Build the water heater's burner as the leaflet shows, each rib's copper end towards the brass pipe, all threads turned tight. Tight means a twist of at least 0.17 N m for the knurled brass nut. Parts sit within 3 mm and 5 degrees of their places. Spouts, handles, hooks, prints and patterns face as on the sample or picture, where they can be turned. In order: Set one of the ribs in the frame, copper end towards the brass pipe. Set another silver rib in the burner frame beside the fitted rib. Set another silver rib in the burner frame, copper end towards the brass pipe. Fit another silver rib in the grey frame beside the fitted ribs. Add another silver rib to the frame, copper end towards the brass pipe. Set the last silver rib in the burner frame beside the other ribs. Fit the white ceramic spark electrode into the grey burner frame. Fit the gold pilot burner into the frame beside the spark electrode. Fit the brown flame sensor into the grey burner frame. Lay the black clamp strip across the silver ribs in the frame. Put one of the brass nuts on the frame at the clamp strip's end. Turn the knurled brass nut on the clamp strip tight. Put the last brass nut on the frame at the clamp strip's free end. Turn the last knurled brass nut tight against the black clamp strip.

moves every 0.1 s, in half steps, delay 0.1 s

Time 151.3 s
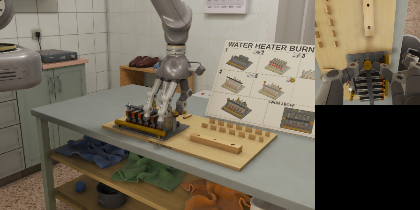C516 R512571490500600500431500428022t500476675i530598675m500521678r470595676e453424478

Rt500495500i500509494m500504500r500511495
Ri500517489m500505500r500519489
Ri500519488m500503500r500522486
Ri500516489m500502500r500516489
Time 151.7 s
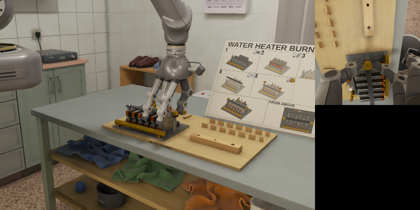C516 R512571490500600500431500428030t500472676i530610669m500526678r470609669e453424478

Ri500511492r500511491
Ri500506494r500507495
Ri500504497
Ri500504497r500503498
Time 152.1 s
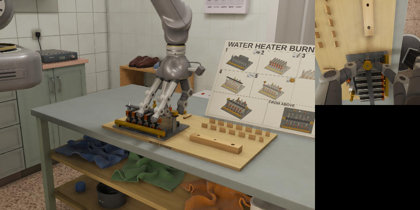C516 R512571490500600500431500428031t500472676i530621660m500526678r470623658e453424478

hold
R500498500i500501498
hold
R500488500i500502498
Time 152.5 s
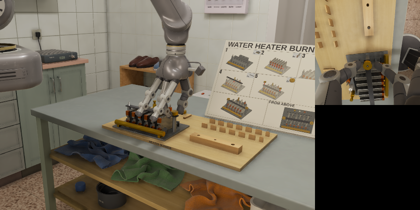C516 R512571490500600500431500428031t500472676i530623659m500527678r470625657e452424478

R500474500
R500462500
R499454503500498500500t500499500m500501500
R502460515500474500500
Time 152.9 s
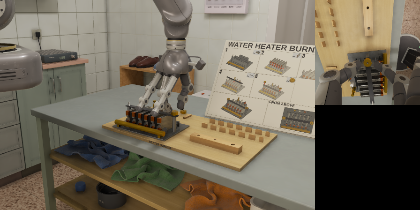C516 R512563490500600500431500427032t500472676i530623658m500527678r470625657e448419476

R508474531500442500500
R510488539500422500500
R510494539500416500500
R507496533500414500500
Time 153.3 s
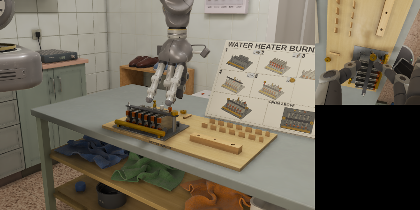C516 R514559498500600500480500402033t500471676i530623658m500527678r470625657e449419474

R506496532500414500500
R507498529500414500500
R506500527501416502500e523508481
R506498527501416502500e523508481
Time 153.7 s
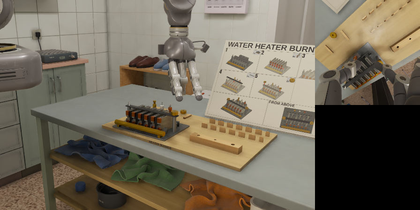C516 R515559504500600500545500411033t500471676i530623658m500527678r470625657e453420471

R507498526500414500500e521508484
R507498529500414500500
R506500527500416500500
R506500527500414500500
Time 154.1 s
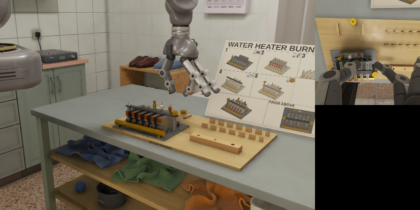C516 R517558510500600499591500458033t500471676i530623658m500527678r470625657e458422468

R506500527501414502500
R507500529501416502500
R507500529500416500500
R506500532502414499500
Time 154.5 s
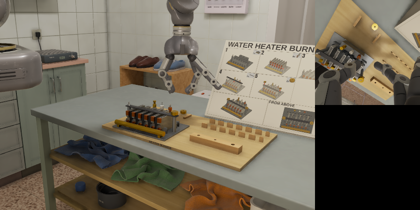C516 R518558517500600499597500524033t500471676i530623658m500527678r470625657e462426466

R507500533500414500500
R509502540500418500500
R511506550500424500500
R515514564500450500500
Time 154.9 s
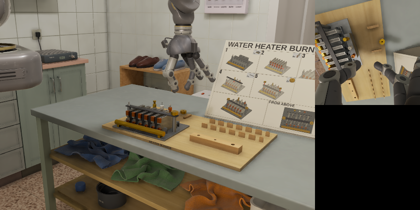C516 R520559526500600499563501577033t500471676i530623658m500527678r470625657e467431467

R517528579500482500500e527558542
R515548569
R510564546
R504560521
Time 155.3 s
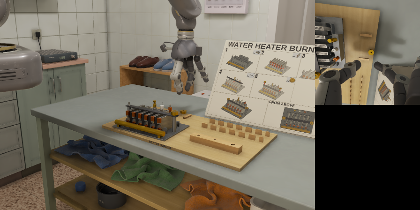C516 R523569540499600499557501582033t500471676i530623658m500527678r470625657e473445477

R502544506
R500524500
R499508498502500499500
hold
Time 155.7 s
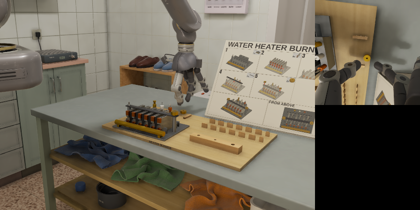C516 R523575541500600499557501582033t500471676i530623658m500527678r470625657e474449478

hold
R500508500500490500500
R498520501500478500500
R497530499500476500500
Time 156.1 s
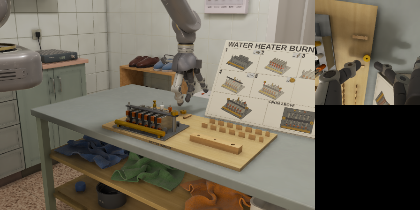C516 R523576541500600500552500586033t500471676i530623658m500527678r470625657e475450478

R497536499502480499500
R500534500502488499500
R500524500t500504500i500501499m500497500
R500514500m500496500
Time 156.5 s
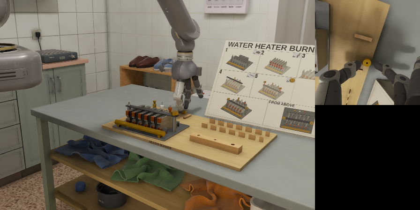C516 R523584541500600500541500591033t500471676i530623658m500527678r470625657e477454479

Rt500504500
Rt500504500i500502498m500496500
Rt500504500m500496500
Rt500504500m500496500
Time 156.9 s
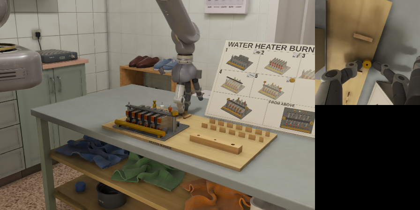C516 R523585541500600500541500591023t500476676i530622660m500522678r470625657e477454479

Rt500504500m500496500
Rt500501500m500498500
Rt500503499i500501499m500494498r500498502
Rt500506498i500496503m500489496r500493506
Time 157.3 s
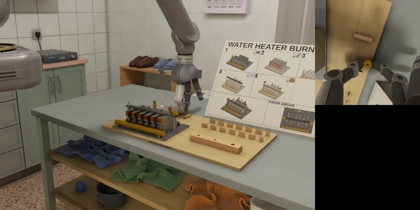C516 R523585541500600500541500591021t500477676i530622660m500521678r470625657e477454479

R500498500t500507497i500493506r500492507
R500486500t500508497i500492506m500489496r500492507
R498470501500496500500i500494504r500492506
R493442497500482500500i500495503r500492506
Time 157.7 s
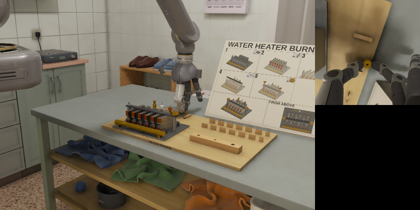C516 R523583541500600500541500591018t500478675i530613667m500520677r470616664e476452478

R486420492498466501500i500494504r500493505
R470414483498450501500i500493504r500494504
R453422475500440500500i500493504r500497502
R434440466500432500500
